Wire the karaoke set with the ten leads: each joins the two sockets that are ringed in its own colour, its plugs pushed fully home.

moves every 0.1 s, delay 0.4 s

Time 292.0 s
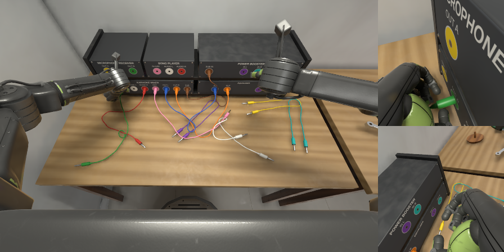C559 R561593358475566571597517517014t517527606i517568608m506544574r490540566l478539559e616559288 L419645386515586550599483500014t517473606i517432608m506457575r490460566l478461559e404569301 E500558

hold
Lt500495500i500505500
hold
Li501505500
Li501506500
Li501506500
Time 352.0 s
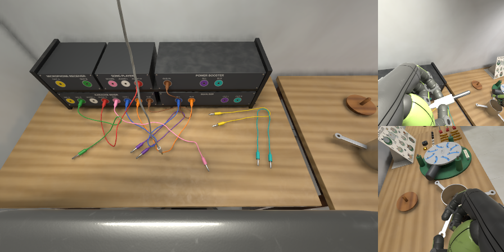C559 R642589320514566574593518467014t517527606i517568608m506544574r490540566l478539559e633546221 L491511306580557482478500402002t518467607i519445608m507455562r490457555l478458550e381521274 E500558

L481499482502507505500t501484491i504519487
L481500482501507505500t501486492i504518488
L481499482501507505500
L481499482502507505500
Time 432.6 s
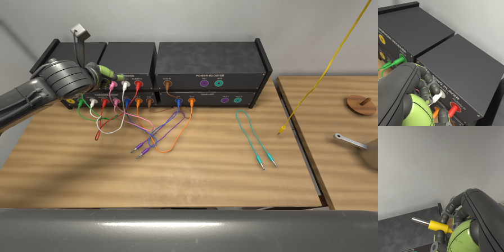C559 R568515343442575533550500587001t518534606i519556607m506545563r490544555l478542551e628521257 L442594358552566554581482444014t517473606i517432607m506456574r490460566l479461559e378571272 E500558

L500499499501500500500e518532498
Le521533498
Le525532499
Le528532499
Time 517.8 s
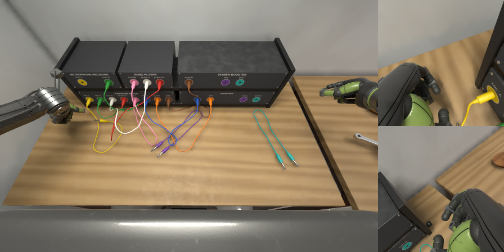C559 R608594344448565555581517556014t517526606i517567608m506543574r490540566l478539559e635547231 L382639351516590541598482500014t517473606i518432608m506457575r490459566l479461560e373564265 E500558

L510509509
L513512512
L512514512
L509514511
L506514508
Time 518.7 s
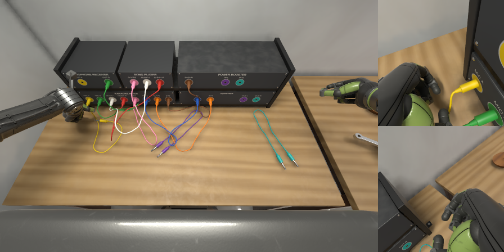C559 R608594344448565555581517556014t517526606i517567608m506543574r490540566l478539559e635547231 L387647358516590541598483500014t517473606i518432608m506457575r490459566l479461560e378570273 E500558

L501507502
L500503501500499501500
hold
L500499500t500501500
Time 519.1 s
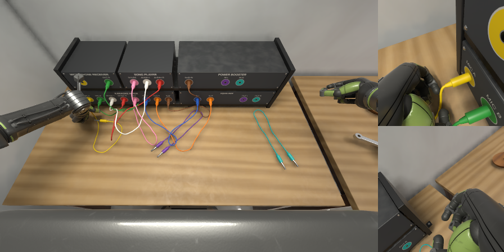C559 R608594344448565555581517556014t517526606i517567608m506543574r490540566l478539559e635547231 L389653361516590541598482500014t517473606i518432608m506457575r490459566l479461560e381574276 E500558

L500499500500500500500
hold
Lt501497500i500504500
Lt501495500i500505500
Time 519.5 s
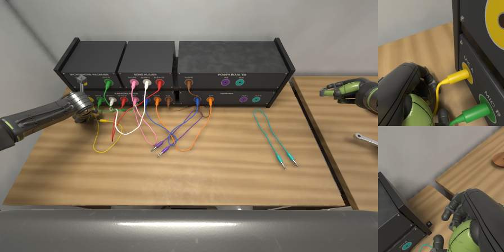C559 R608594344448565555581517556014t517526606i517567608m506543574r490540566l478539559e635547231 L389655362516590541599483500014t517473606i518432608m506457575r490459566l479461560e383575277 E500558

Li500505500
Li501505500
Li501505500
Lt500498500i500505500
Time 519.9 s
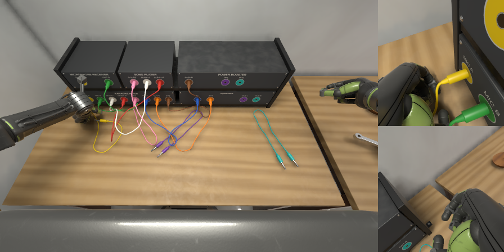C559 R608594344448565555581517556014t517526606i517567608m506543574r490540566l478539559e635547231 L389655362516590541599483500015t517474606i518433608m506457575r490459566l479461560e383575277 E500558

Lt500497500i500505500
Lt500496500i500505500
Lt501496500i501505500
Lt501496500i501505500
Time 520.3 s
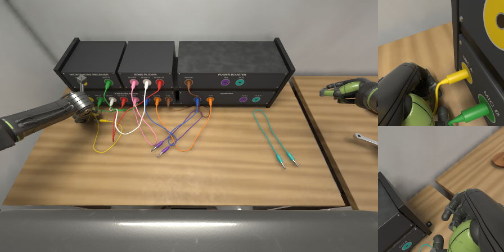C559 R608594344448565555581517556014t517526606i517567608m506543574r490540566l478539559e635547231 L389655362516590541599483500007t517470607i518439608m506457574r490459566l479461560e383575277 E500558

Lt501496499i501505499
Lt501496500i501505499
Lt501496499i501505498
Lt500496500i500504499
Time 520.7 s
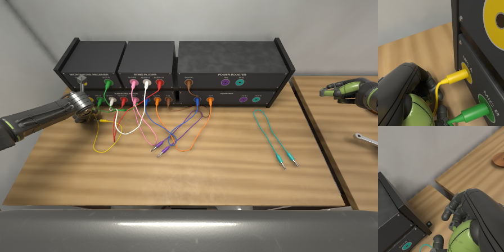C559 R608594344448565555581517556014t517526606i517567608m506543574r490540566l478539559e635547231 L389655362515590541599483500001t517467607i519445608m506457574r490459566l479461560e383575277 E500558

Lt500495500
hold
Lt501498498
Lt501495496i501505496m500500498r500500499l500500498
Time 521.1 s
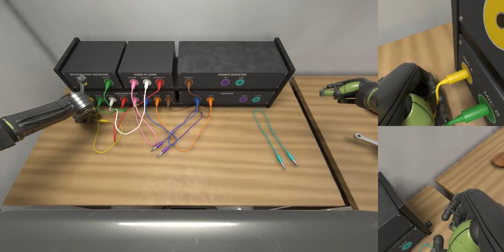C559 R608594344448565555581517556014t517526606i517567608m506543574r490540566l478539559e635547231 L389655362515590541599483500000t517463607i520450608m506457574r490459566l479461560e383575277 E500558

L499499498t502493496i502507495m500500497r500500497
L497498496t501493496m500500497l501500497
L493498493m500500497r500500497
L491497491m500500497r500500497l501499497
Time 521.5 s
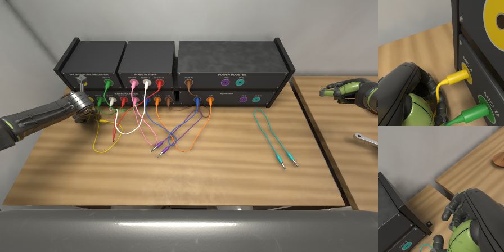C559 R608594344448565555581517556014t517526606i517567608m506543574r490540566l478539559e635547231 L389655362515590541599483500000t517462607i519450608m506457574r490459566l479461560e383575277 E500558

L490497489m500500497
L489496487m500500497r500500497l500500498
L491494483m500500497r500500497l500500498
L492490479m500500497l500500498
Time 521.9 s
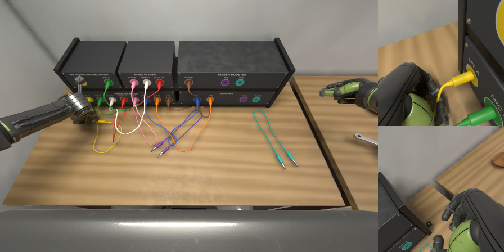C559 R608594344448565555581517556014t517526606i517567608m506543574r490540566l478539559e635547230 L387655360515590541599483500000t517461606i520451607m506456571r490460562l479461557e382574276 E500558

L493486475m500500497r500499497l500499498
L493483472m500500497l500499498
L494481470
L495480470m500499498r499499499l500499499
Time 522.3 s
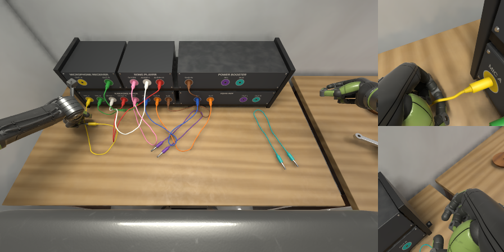C559 R608594344448565555581517556014t517526606i517567608m506543574r490540566l478539559e635547230 L384653355515590541599483500000t517461606i520451607m506456568r490460560l479461554e378572270 E500558

L496481470l500499499
L495481470m500499499r500499499
L495481470r500498499
L495481470
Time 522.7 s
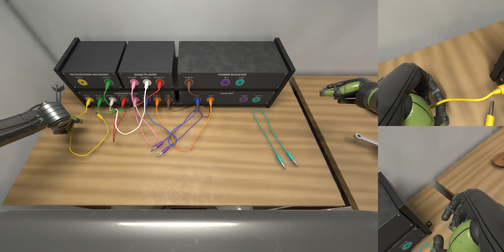C559 R608594344448565555581517556014t517526606i517567608m506543574r490540566l478539559e635547231 L381645342515590541599483500000t517461606i520451607m507456564r490459557l479459552e372566260 E500558

L495484470499501500500
L495488470
L496496471500502502500
L496504472501504504500
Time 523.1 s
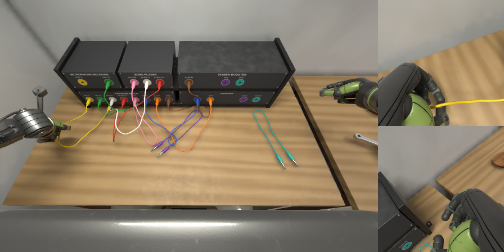C559 R608594344448565555581517556014t517526606i517567608m506543574r490540566l478539559e635547231 L379637329515590541599483500000t517461606i520451607m507455563r490457556l478458551e368557248 E500558

L496510473501504504500
L496512473500504505500
L495513473500504505500
L495514472500504505500
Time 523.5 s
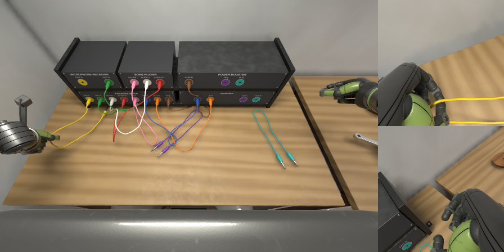C558 R608594344448565555581517556014t517526606i517567608m506543574r490540566l478539559e635547231 L377634316514590540599485498000t517461606i520451607m507455563r490457556l478458551e367549238 E500558

L495514471500504505500
L495513472501504505500e501499494
L496513476501504504500
L496514479500502503500
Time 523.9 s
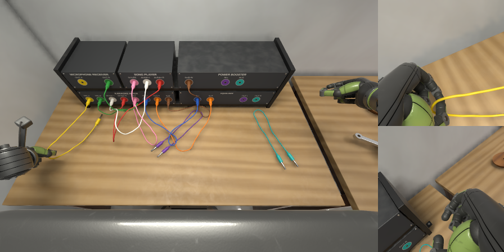C559 R608594344448565555581517556014t517526606i517567608m506543574r490540566l478539559e635547231 L375639304510591540599493491000t517461606i520451607m507455563r490457556l478458551e367545233 E500558

L496514480
L496513482e500507496
L497513484500500500500
L497513485
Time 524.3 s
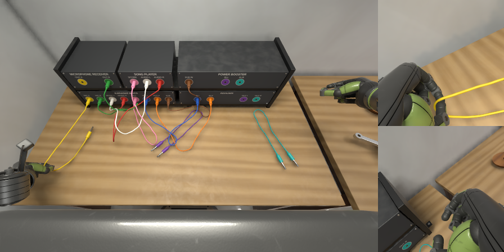C558 R608594344448565555581517556014t517526606i517567608m506543574r490540566l478539559e635547231 L373645294507591541599499485000t517461606i520451607m507455563r490457556l478458551e368544231 E500558

L498512487
Re501500500 L499509492e502511486
Re501500500 L499505495e501507489
hold
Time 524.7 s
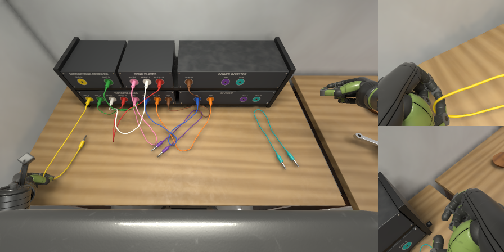C559 R608594344448565555581517556014t517526606i517567608m506543574r490540566l478539559e635547231 L372650287506591540599500485000t517461606i520451607m507455563r490457556l478458551e368546230 E500558

hold
L500500499
hold
hold
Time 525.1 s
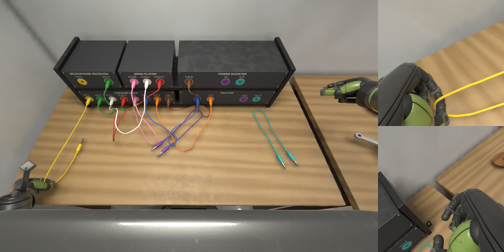C558 R608593344448565555581517556014t517526606i517567608m506543574r490540566l478539559e635547231 L371654284506591540599500485000t517461606i520451607m507455563r490457556l478458551e368550225 E500558

Lt501495498i501505497
Lt500503503i499495503m500500502r500502502l500501501
Lt498518508i497477508m500501507r500504504l501501503
Lt498527509i496466509r500501507l501502507
Lt496527506i497471506r500501505
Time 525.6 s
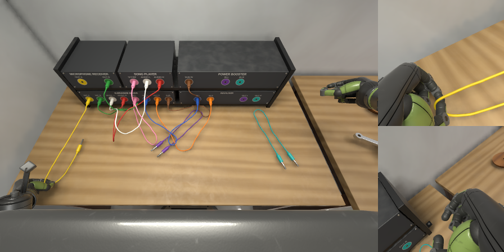C558 R608593344448565555581517556014t517526606i517567608m506543574r490540566l478539559e635547231 L371655283506591540599500485000t517461606i520451607m507455563r490457556l478458551e368550225 E500558

Lt497522501m500500506r500500504
Lt498514499r500500502l500501502
Lt500509499r500500502l500500502
L500500501t500504499r500500502
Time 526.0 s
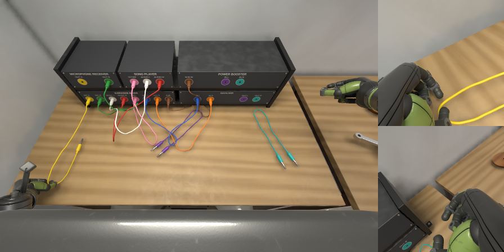C558 R608593344448565555581517556014t517526606i517567608m506543574r490540566l478539559e635547231 L371655283506591540599500485016t516475613i517432615m507456568r490460560l479460554e368550225 E500558

Lt500500499r500500502
L500499501t500496501
Lt501493501r500500501
L500499501
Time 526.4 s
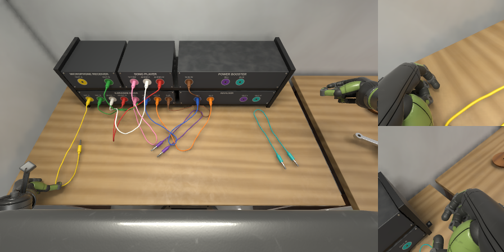C558 R608593344448565555581517556014t517526606i517567608m506543574r490540566l478539559e635547231 L371655283506591540599500485046t514497615i515416617m507456574r490459564l479461558e368550225 E500558

Lt500496500
L500500501t500498500
L500500501
L500499501
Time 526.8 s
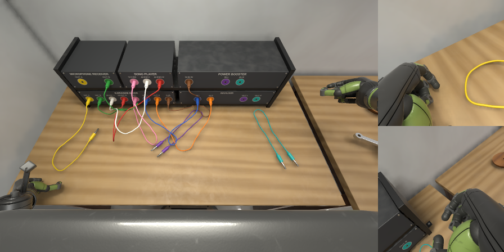C558 R608593344448565555581517556014t517526606i517567608m506543574r490540566l478539559e635547231 L371655284506591540599500485044t515495615i515416617m507456574r490459566l479461559e368550225 E500558

L500499501
hold
L500500501
L500499501
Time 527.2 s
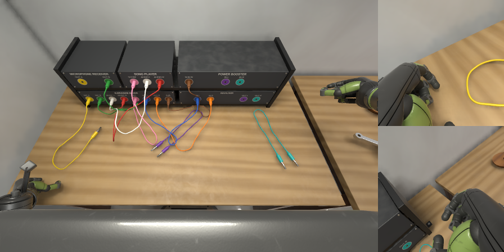C558 R608593344448565555581517556014t517526606i517567608m506543574r490540566l478539559e635547231 L371655284506591540599500485040t515491615i515416617m507456574r490459566l479461559e368550226 E500558

L501498501
L502497501
L505495501e500498500
L508491502e499497500
L509487503
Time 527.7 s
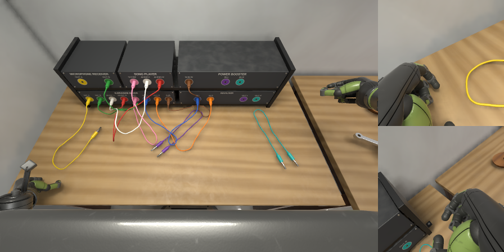C558 R608593344448565555581517556014t517526606i517567608m506543574r490540566l478539559e635547231 L371655284506591540599500485039t515490615i515416617m507456574r490459566l479461559e368550226 E500558

L509485503
L508481504
L505478504
L503477505
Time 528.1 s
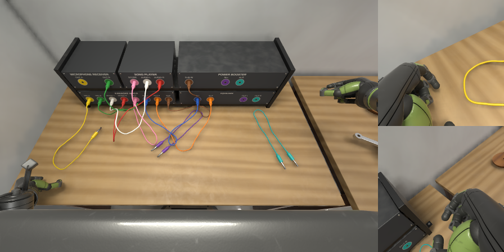C558 R608594344448565555581517556014t517526606i517567608m506543574r490540566l478539559e635547231 L373653285506591540599500485039t515490615i515416617m507456574r490459566l479461559e368550225 E500558

L502479505
L502484504
L501490503
L500495502
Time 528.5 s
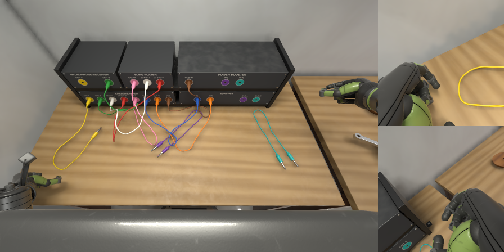C558 R608594344448565555581517556014t517526606i517567608m506543574r490540566l478539559e635547231 L377645287506591540599500485039t515490615i515416617m507456574r490459566l479461559e369548220 E500558

hold
hold
hold
hold
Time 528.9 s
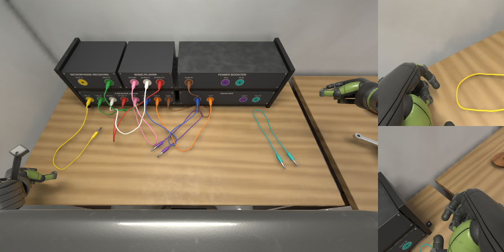C558 R608594344448565555581517556014t517526606i517567608m506543574r490540566l478539559e635547231 L377638288506591540599500485039t515490615i515416617m507456574r490459566l479461559e370546215 E500558

hold
L500500502
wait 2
L500500501t500500499i500500498
L503501509501501500500t501488491i501511491
L507503520502503499500
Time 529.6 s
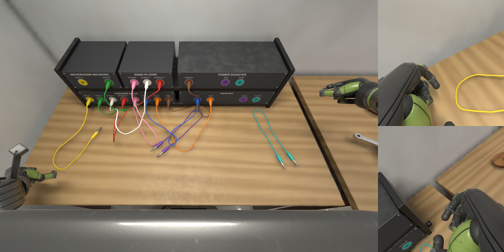C558 R608594344448565555581517556014t517526606i517567608m506543574r490540566l478539559e635547231 L377638289506591540599500485039t515490615i515416617m507456574r490459566l479461559e370546215 E500558

L513505535503505499500t501490493i501510494
L519507548504507499500t501494497i501507498
L522509555504509499500t501498500
L522512555505509499500
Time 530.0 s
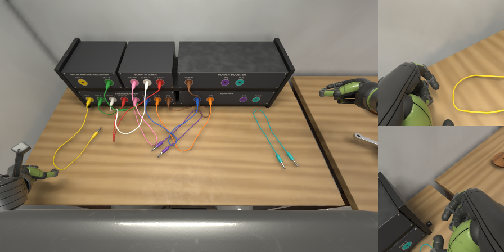C558 R608594344448565555581517556014t517526606i517567608m506543574r490540566l478539559e635547231 L378638292507591541599500484030t516484611i516423611m507456574r490459566l479461559e370547217 E500558

L517520550505509499500
L511528543504508499500t500497500e507520543
L505525531503506499500t500500499i500502499
L502518518502504499500t500497499i501504499m500500497r500500498l500500498
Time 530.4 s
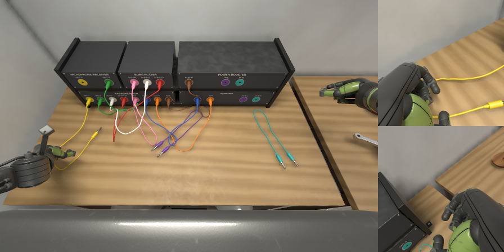C558 R608594344448565555581517556014t517526606i517567608m506543574r490540566l478539559e635547231 L387642312513588545596500473018t517477606i517432607m507456574r490459566l479461559e367552235 E500558

L500508508t500501499i500501500m500501500r500501500l501500500
L500502501501500500500t500497500i500502500m500500499r500500499l500500499
Lt500499500i499498501m500500502r500500501l500500501
hold
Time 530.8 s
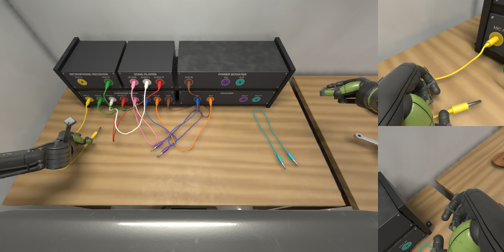C559 R608594344448566555581517556014t517526606i517567608m506543574r490540566l478539559e635547231 L391652329520585548593500462016t517476606i517433607m507456574r490459566l479461559e370559254 E500558

hold
Li500499500
hold
L499499499
hold
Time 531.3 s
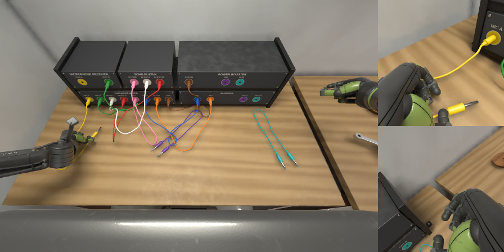C559 R608594344448565555581517556014t517526606i517567608m506543574r490540566l478539559e635547231 L392654331520585549592500462014t517474606i517433608m507456574r490460566l478461559e370561257 E500558

L500499499
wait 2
L502502503
L504506506500501500500e503507506
L506510509e504512507
L507514510500501500500
